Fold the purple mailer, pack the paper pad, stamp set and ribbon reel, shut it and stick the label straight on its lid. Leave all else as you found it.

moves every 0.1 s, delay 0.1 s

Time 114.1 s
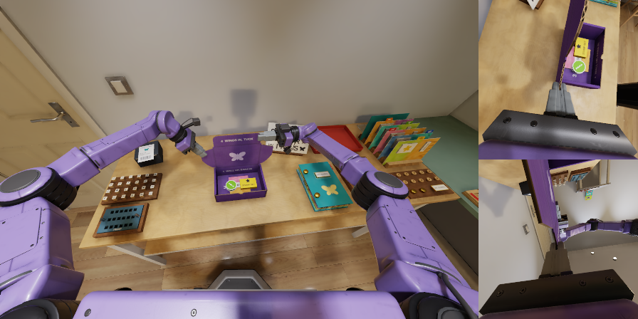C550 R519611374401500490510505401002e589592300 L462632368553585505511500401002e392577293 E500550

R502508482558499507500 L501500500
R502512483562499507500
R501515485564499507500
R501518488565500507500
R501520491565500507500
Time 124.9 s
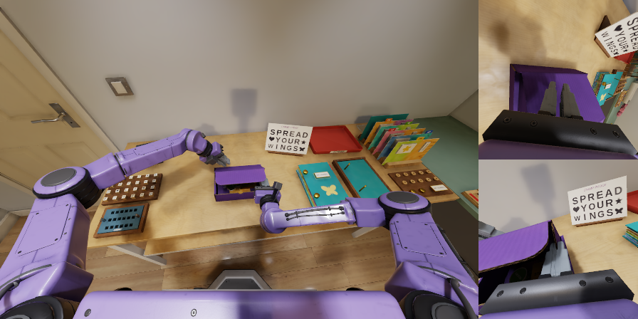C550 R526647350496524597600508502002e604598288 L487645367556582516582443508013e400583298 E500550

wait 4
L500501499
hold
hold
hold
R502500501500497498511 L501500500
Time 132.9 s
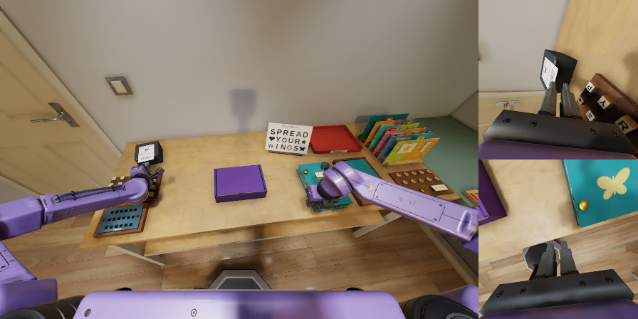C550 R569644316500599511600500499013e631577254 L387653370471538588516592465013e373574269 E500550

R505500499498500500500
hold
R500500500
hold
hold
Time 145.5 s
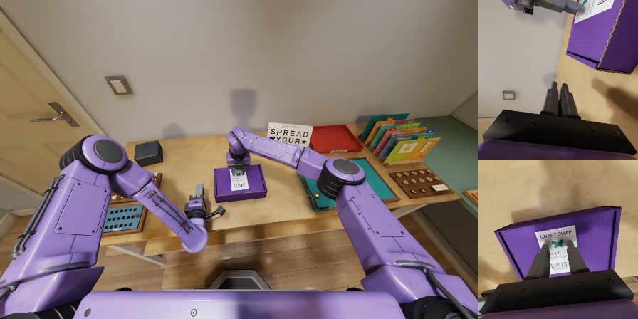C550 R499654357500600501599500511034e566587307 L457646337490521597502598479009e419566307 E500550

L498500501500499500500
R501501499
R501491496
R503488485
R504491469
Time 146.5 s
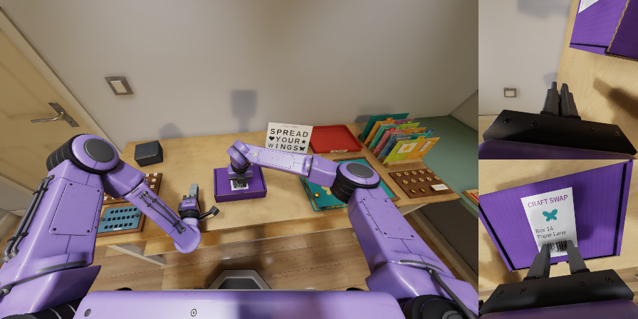C550 R500657344500600501599500511034e574590306 L453646337489521597502598479009e417565306 E500550

hold
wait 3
L499501502
L499501503
hold
hold
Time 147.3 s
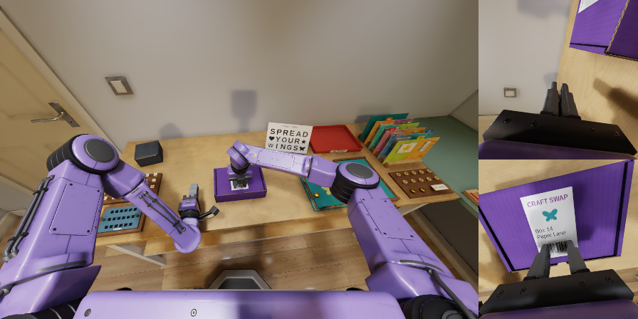C550 R500657344500600501599500511034e574590306 L453646338489521597502598480009e417565307 E500550

L500501502
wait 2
R505486498499500500516 L499501501500500500540
R514468495500501500500 L499501501500500500540
R531461488501502500500e539482493 L500501501500500500540
R549470480501502500500e553488485
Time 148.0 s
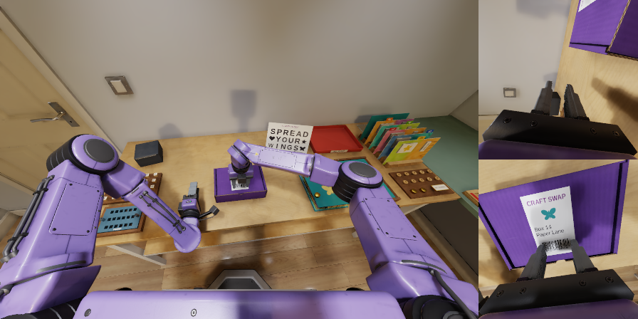C550 R502653343500600501599500511050e577587305 L453646338489521597502598479041e417565306 E500550

R561485475501503500500
R566493474502503500500 L501499499
R566497474502503500500
R565498474502503500500
R565498474501503500500
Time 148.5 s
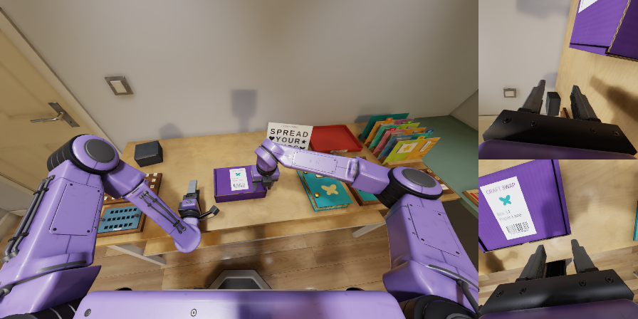C550 R526645333499600504600500507050e601584295 L453646338489521597502598479050e417566306 E500550

R566498473501503499500
R567498473501503499500
R567498473502503499500
R566498474502504500500
R562498475
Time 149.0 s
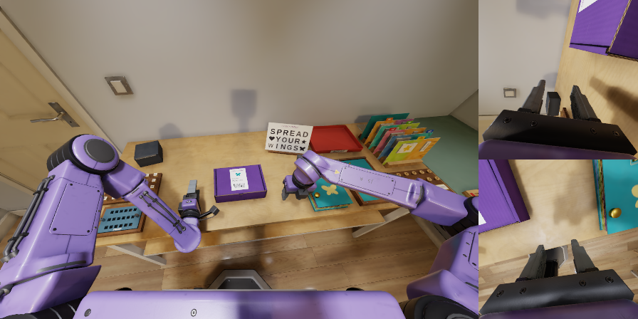C550 R554645322500600507600500502050e623580272 L453646338489521597502598480050e417566306 E500550

R544498482501502500500
hold
hold
hold
hold
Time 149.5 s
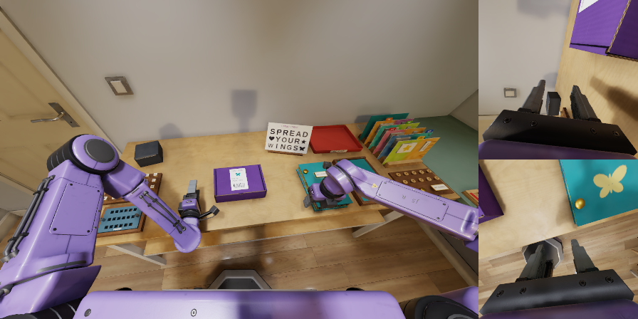C550 R570644315500600509600501499050e631577253 L453646338489521597502598480050e417566306 E500550

L500500500
R501500499
L500500499
L501500498
hold
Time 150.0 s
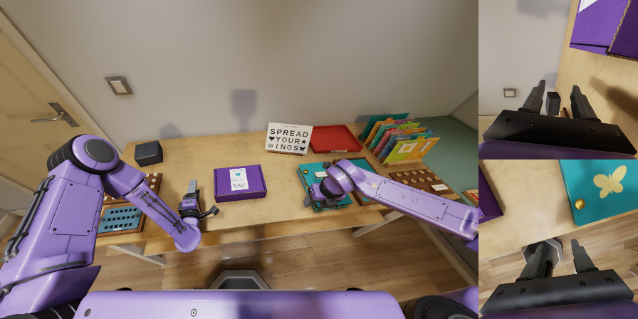C550 R571644315500600509600500499050e631576253 L453646338489521597502598480050e417566306 E500550

L501499499
hold
hold
hold
hold
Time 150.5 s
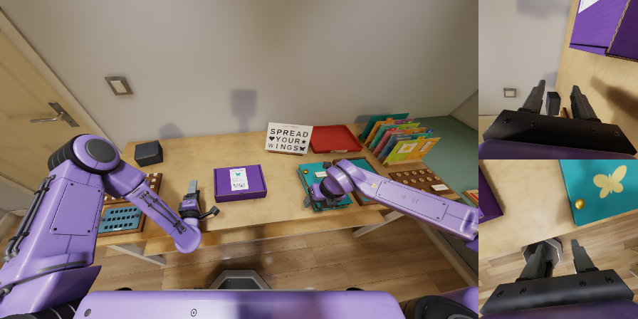C550 R571644315500600509600500499050e631577253 L453646337489521597502598479050e417565306 E500550

hold
hold
hold
hold
hold
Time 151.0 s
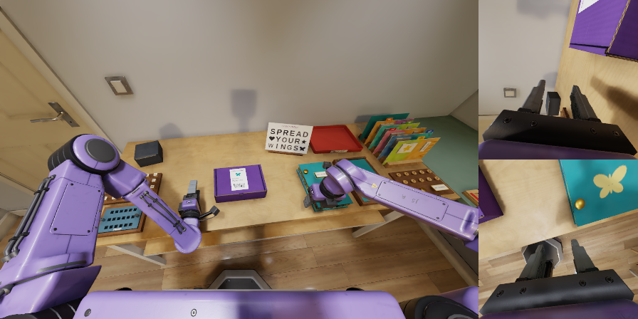C550 R571644315500600509600500499050e631577253 L453646337489521597502598479050e417565306 E500550

done
